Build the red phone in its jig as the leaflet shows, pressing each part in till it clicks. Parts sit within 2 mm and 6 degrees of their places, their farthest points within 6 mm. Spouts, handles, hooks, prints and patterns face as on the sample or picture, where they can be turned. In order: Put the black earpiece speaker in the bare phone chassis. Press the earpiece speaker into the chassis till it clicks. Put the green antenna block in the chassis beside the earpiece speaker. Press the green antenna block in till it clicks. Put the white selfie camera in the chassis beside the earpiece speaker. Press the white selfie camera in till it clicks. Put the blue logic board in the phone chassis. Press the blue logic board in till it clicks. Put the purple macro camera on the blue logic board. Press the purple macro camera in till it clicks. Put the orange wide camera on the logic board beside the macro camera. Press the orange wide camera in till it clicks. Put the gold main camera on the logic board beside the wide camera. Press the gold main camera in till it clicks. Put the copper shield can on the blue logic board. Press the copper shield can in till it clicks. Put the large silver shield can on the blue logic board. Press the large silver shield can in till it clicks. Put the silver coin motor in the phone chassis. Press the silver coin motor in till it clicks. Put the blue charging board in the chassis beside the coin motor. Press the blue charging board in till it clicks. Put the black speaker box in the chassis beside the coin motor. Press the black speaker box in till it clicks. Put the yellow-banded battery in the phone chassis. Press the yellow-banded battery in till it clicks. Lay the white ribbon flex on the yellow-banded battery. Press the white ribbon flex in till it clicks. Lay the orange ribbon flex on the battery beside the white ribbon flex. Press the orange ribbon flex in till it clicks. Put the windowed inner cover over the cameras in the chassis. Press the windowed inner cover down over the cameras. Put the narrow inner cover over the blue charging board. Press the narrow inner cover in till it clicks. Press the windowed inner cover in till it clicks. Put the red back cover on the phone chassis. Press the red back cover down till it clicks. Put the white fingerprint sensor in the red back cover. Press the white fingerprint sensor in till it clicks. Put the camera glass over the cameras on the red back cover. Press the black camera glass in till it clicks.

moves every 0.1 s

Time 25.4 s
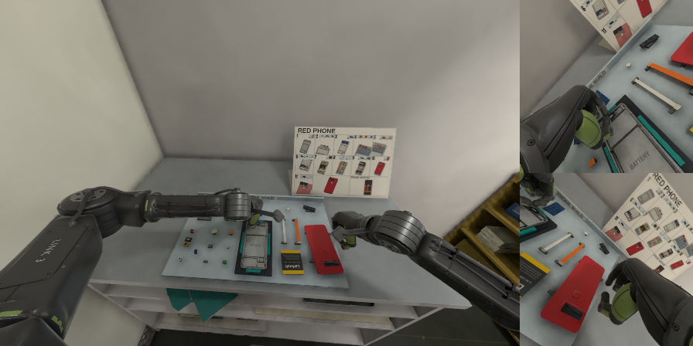C537 R561623327500600500490500600005t517533606i518561608m506544575r490540566l479539560e623593258 L496632346499600500472500404000t517462606i519447608m506457574r490460566l479461560e415572307

L500500500500517500500t500497500
L500500500500517500500t500496500
L500500500500517499500t500496500i500501499
L500500500500517499500t501499499i501504498e494493498
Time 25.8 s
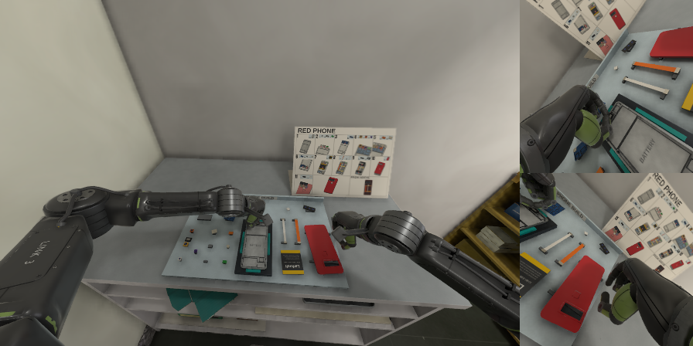C537 R561623327500600500490500600005t517533606i518561608m506544575r490540566l479539560e623593258 L497632347500600500449500414000t517459607i519447609m506457574r490460566l479461560e411570305

L500500500500517500500t501499499m500500497r500499498l500500498
L500500499500518500500t501499498r500500497l500500497
L500501499500518500500m500500497r500500497
L500500500500517500500m500500497r500500497l500500498
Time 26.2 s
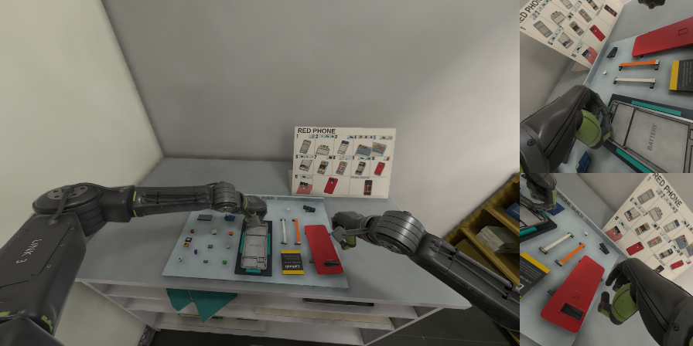C537 R561623327500600500490500600005t517533606i518561608m506544575r490540566l479539560e623593258 L497633347499600500428500431000t518460606i520449608m506457571r490460563l479461557e409567304

L500500500500517500500t500498499l500499498
L501500499500517500500m500500498r500499498e502493502
L501500499500517500500
L501500500500517499500i500502499m500500499
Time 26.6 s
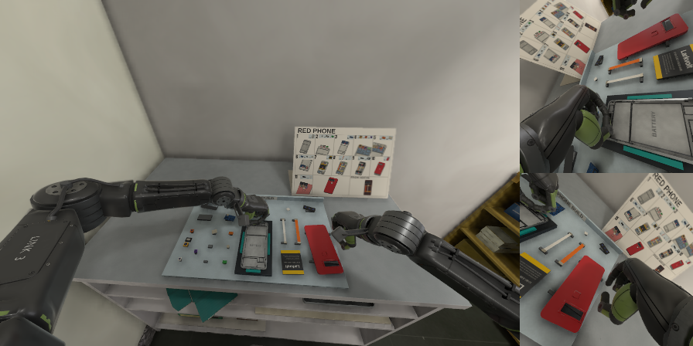C537 R561623327500600500490500600005t517533606i518561608m506544575r490540566l479539560e623593258 L498633347499600500413499451000t518460606i520449608m507457569r490459561l479460555e410565305

L500500500500518500500
L500500499501518500500
L501501499500516500500
L501500499500510500500t500499499
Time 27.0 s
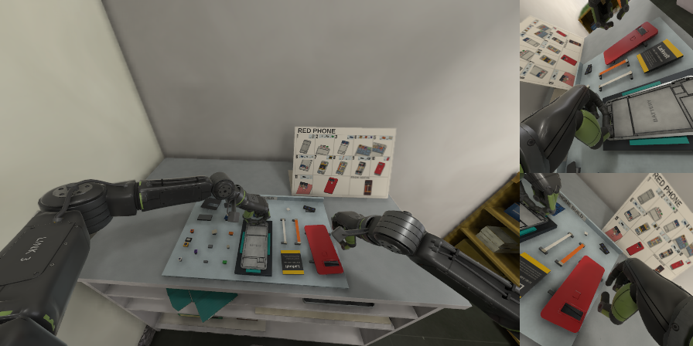C537 R561623327500600500490500600005t517533606i518561608m506544575r490540566l479539560e623593258 L498634347499600500404499473000t518460606i519449608m507456568r490459561l479460555e411567305

L500500499
L499502499i500501499e500499500
L499504499e502501501
L499506499e501503500
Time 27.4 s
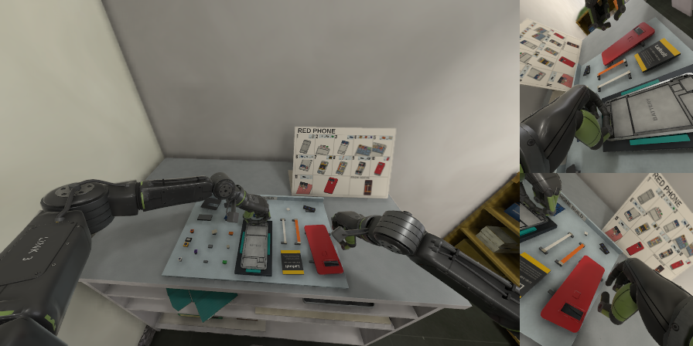C537 R561623327500600500490500600005t517533606i518561608m506544575r490540566l479539560e623593258 L498635347500600500403500475000t517461606i519450607m507457568r490459561l479460555e412567306

L498510499t501493496i501506496e500505499
L498514499t502487493i502510493m500500499r499499499l500500499e502507500
L498518499t503485492i503512492m500500497r499499498l500499498e503508500
L497519499r500499497
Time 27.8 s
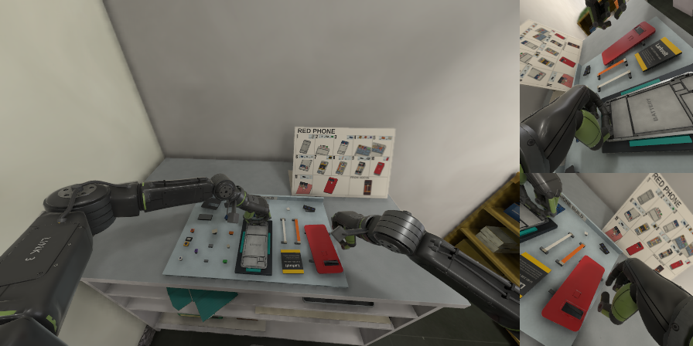C537 R561623328500600500490500600005t517533606i518561608m506544575r490540566l479539560e623593259 L499636349501600501403501474000t518461604i520450605m507456566r490458559l478459554e412568307

L497520498i502512494m500500497l500499498
Lm500499498r500499498l500499498
Lt502484494m500499498r500499498
L497520498l500500498
Lm500499499
L497521498
L497522498
L497524498
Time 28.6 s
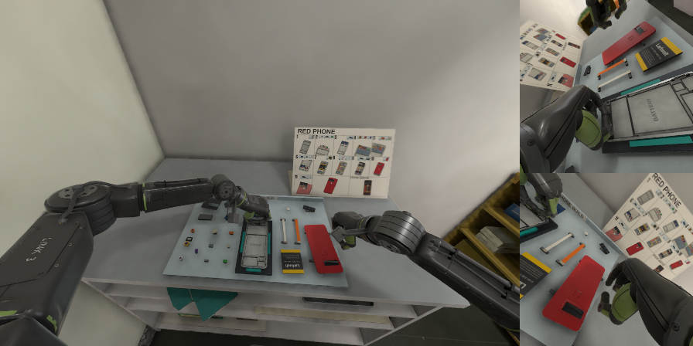C537 R561623328500600500490500600005t517533606i518561608m506544575r490540566l479539560e623593259 L499636349501600501403502474000t518461604i520450605m507455563r490457556l478458551e413568307

hold
hold
L497511498
L497500498t502485494
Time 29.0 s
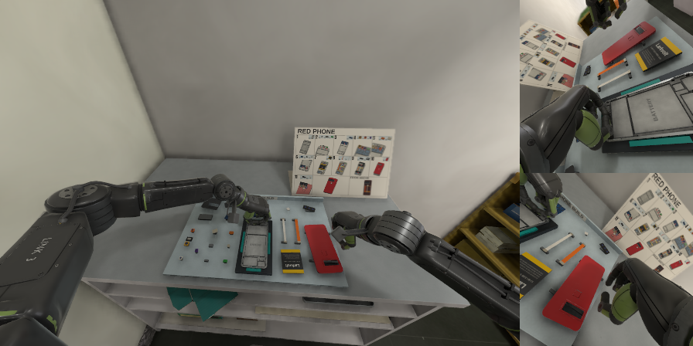C537 R561623328500600500490500600005t517533606i518561608m506544575r490540566l479539560e623593259 L499636349501600501403501474000t518460604i520450605m507455563r490457556l478458551e412568307

L498497498499501501500t501490496i501507497m500501502r500501502l501500501
L498495498t501500499i500497500m500502507r500504504l501502505
L498492498t500507501i498490501m500501507r500502506l500501506
L499489498501499500500i498490501m500500506l501502507
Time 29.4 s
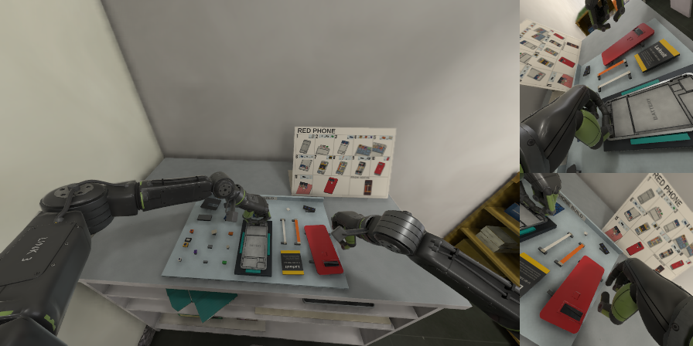C537 R561623327500600500490500600005t517533606i518561608m506544575r490540566l479539560e623593258 L498634347500600500403500475000t518461605i519446607m507457569r490460560l478460555e411567305

L498490497500495500500m500500506r500500503
L496493495500490500500m500501504r500500502
L492495491500486500500t500501500m499500502r500500502l500500501e490488496
L489496487500484500500m499500501r500500502l500500501e485487493
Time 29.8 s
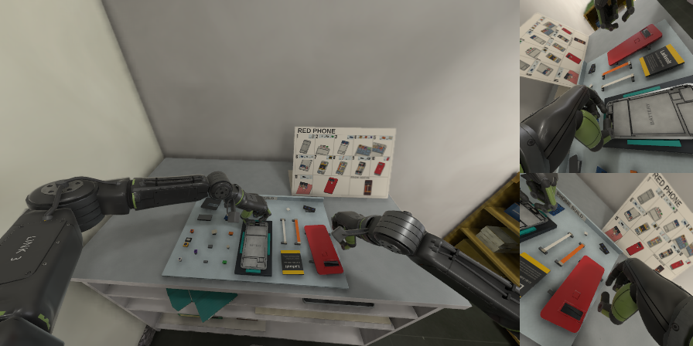C537 R561623327500600500490500600005t517533606i518561608m506544575r490540566l479539560e623593258 L496631345499600500407499463004t517466606i518439608m507457574r490460564l479461559e408563304

L486495483500483500500r500500502
L484496480500483500500
L484498480500483500500
L484499480500482500500
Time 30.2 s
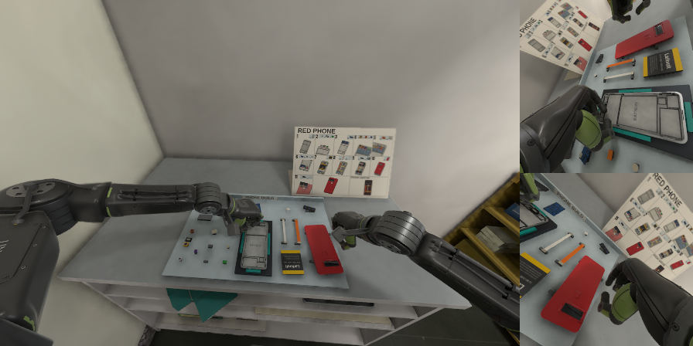C537 R561623327500600500490500600005t517533606i518561608m506544575r490540566l479539560e623593258 L490630337499600500419500441004t517467606i518439608m506457574r490460566l479461560e401562299

L484499480500482500500
L484499480500482500500
L484499480500483500500
L484499480500483500500
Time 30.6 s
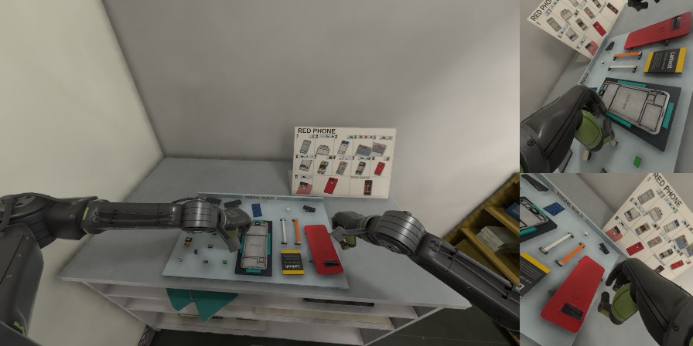C537 R561623327500600500490500600005t517533606i518561608m506544575r490540566l479539560e623593258 L484629329500600501438500422004t517467606i518439608m506457574r490460566l479461560e395565294

L484500480500483500500
L485501480500483500500
L485501481500483500500e496505495
L485502481499483500500e497504496
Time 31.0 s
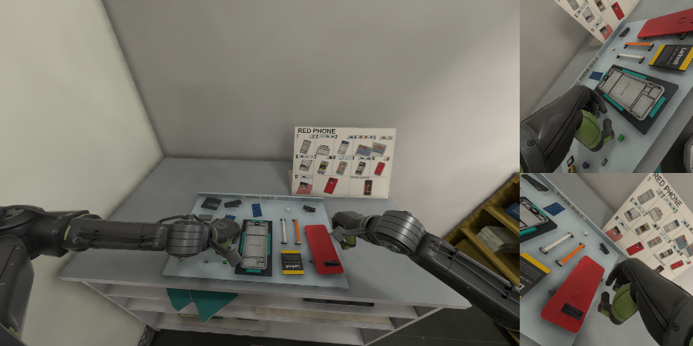C537 R561623327500600500490500600005t517533606i518561608m506544575r490540566l479539560e623593258 L477629320500600501460501408004t517467606i518439608m506457574r490460566l479461560e391568290

L486502482500482500500
L487502484500483500500
L491503487500485500500
L494504491500486501500
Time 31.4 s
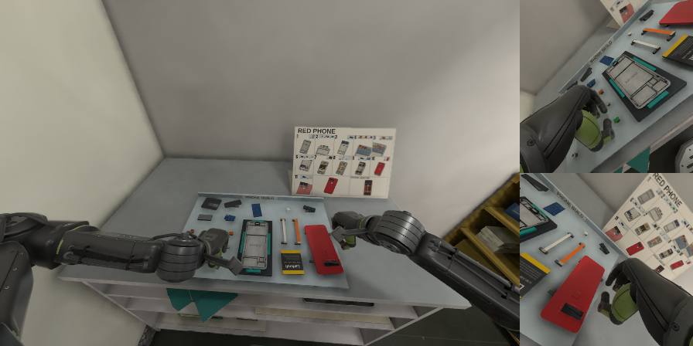C537 R561623327500600500490500600005t517533606i518561608m506544575r490540566l479539560e623593258 L472631314500600501484501401004t517467606i518439608m506457574r490460566l479461560e391572289

L497503495500490501500
L498501498500494500500
L499500499500497500500
hold
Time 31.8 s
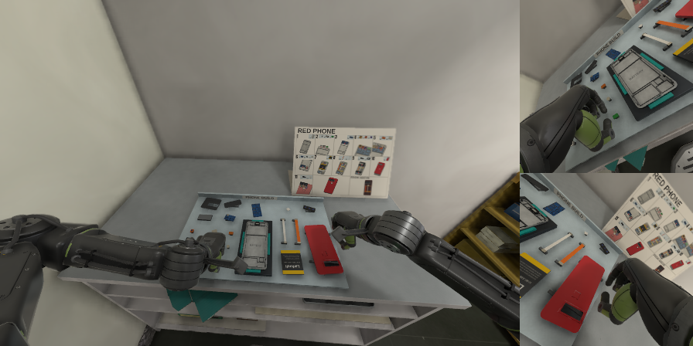C537 R561623327500600500490500600005t517533606i518561608m506544575r490540566l479539560e623593258 L471632313500600501495501400004t517467606i518439608m506457574r490460566l479461560e393574291

hold
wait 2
L502502499499501500500
L504505499499502500500
L505507500
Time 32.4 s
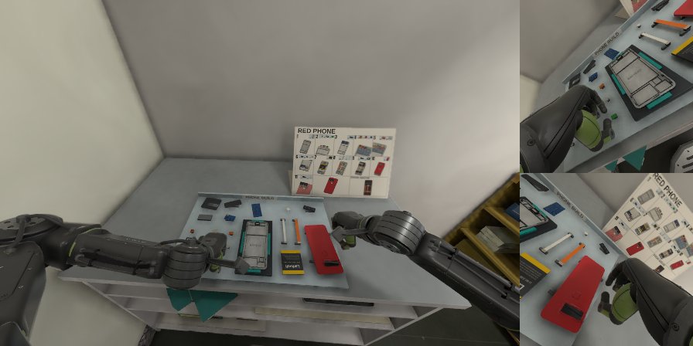C537 R561623327500600500490500600005t517533606i518561608m506544575r490540566l479539560e623593258 L472633313500600500494500400004t517467606i518439608m506457574r490460566l479461560e394575291

L505507500500502500500
L503506500
L501505499
L500504499
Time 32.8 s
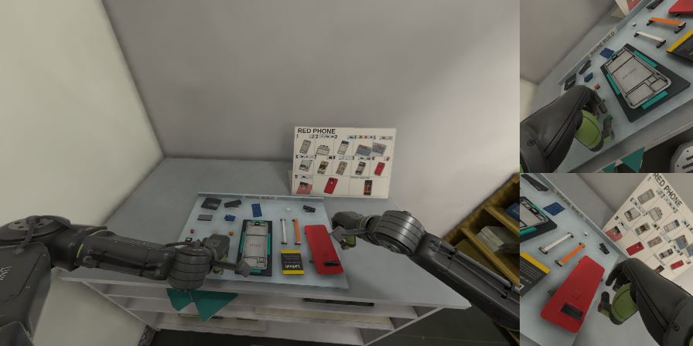C537 R561623327500600500490500600005t517533606i518561608m506544575r490540566l479539560e623593258 L474636313500600499492499400004t517467606i518439608m506457574r490460566l479461560e395577292

L499503499
hold
hold
Lt500495500i500505500
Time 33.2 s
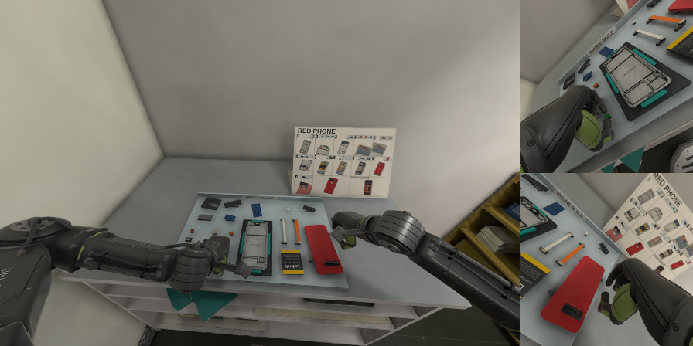C537 R561623327500600500490500600005t517533606i518561608m506544575r490540566l479539560e623593258 L474637313500600499492499400004t517467606i518439608m506457574r490460566l479461560e395577291

hold
Li501505500
Li501505500
Lt500503500i500501500
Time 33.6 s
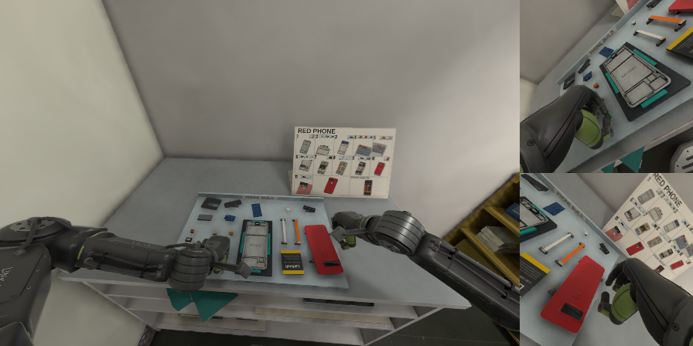C537 R561623327500600500490500600005t517533606i518561608m506544575r490540566l479539560e623593258 L474637313500600500492500400000t517463607i519444609m506457574r490460566l479461560e395577291

L500499499t500501498i500502498m500500499r500500499l500500499
Lm500500497r500500498l500500497
Lt500498499i500503499r500500497
Lm500500497r500500497
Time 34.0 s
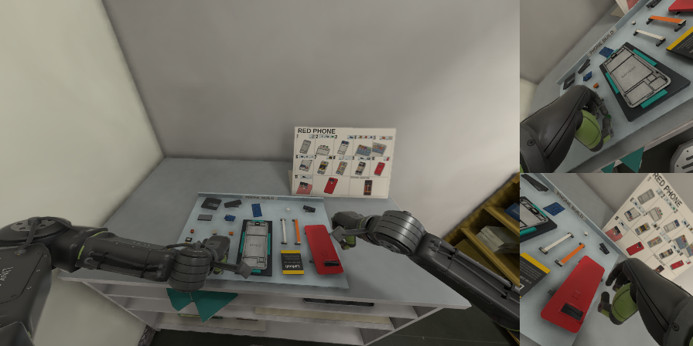C537 R561623327500600500490500600005t517533606i518561608m506544575r490540566l479539560e623593258 L474637313500600499492499400000t517464606i519445608m506457572r490460563l479461557e395577291

Lm500500497l500499498
Lt501498499r500499498
Lm500499498
hold
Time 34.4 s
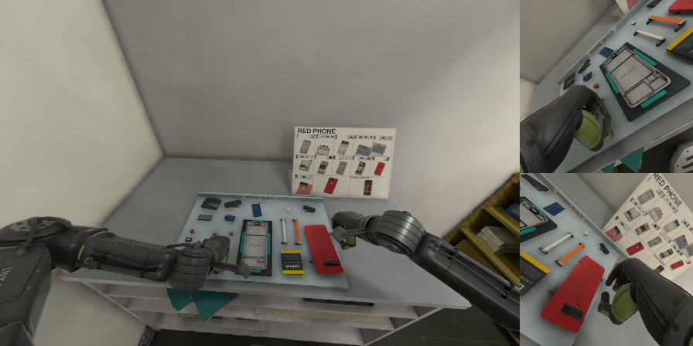C537 R561623327500600500490500600005t517533606i518561608m506544575r490540566l479539560e623593258 L474637313500600499492499400000t517465606i519446608m506456569r490459561l478460555e395577291

hold
L500500499e501497502
hold
hold
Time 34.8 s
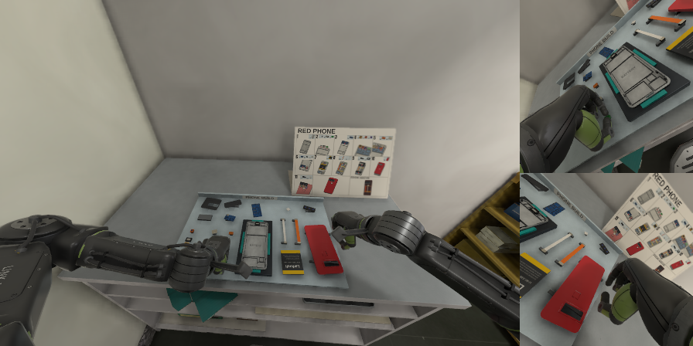C537 R561623327500600500490500600005t517533606i518561608m506544575r490540566l479539560e623593258 L474637313500600500492500400000t518465606i519446608m506456568r490459561l478460555e396577292

L500498499
L500496499
L500493499
L500491499
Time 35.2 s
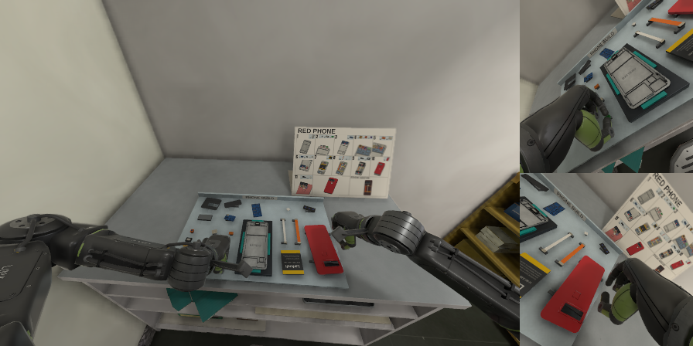C537 R561623327500600500490500600005t517533606i518561608m506544575r490540566l479539560e623593258 L474635313500600500492499400000t518465606i519446608m506456568r490459561l478460555e396576292

L503490503
L508490508
L514491515500499500500
L520492522
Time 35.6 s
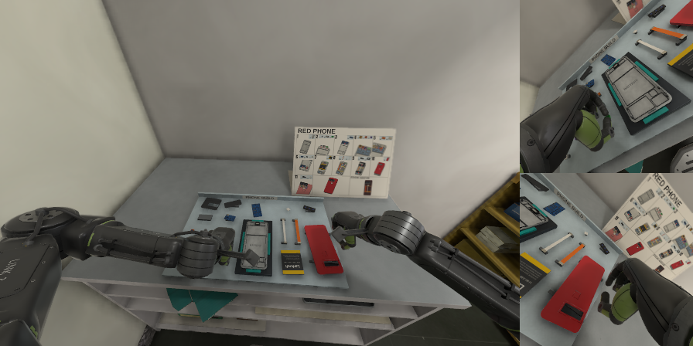C537 R561623327500600500490500600005t517533606i518561608m506544575r490540566l479539560e623593258 L478632318500600499493499400000t518465606i519446608m506456568r490459561l478460555e399575295

L527494528500499499500
L532495533e531496521
L533496535500499500500
L532498535
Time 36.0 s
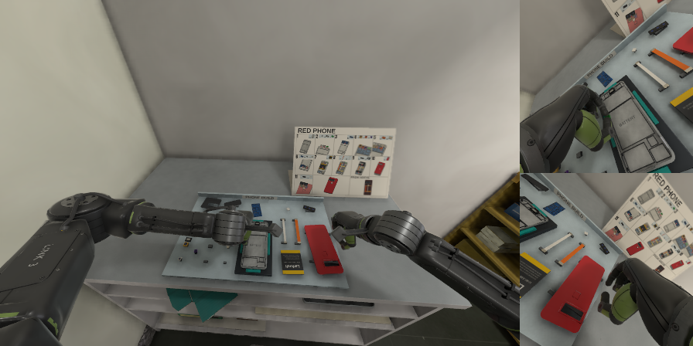C537 R561623327500600500490500600005t517533606i518561608m506544575r490540566l479539560e623593258 L492630333500600499494499400000t518465606i519446608m506456568r490459561l478460555e411573304

L529500532
L525500528501499499500
L520501521
L514502515501499500500e518498506
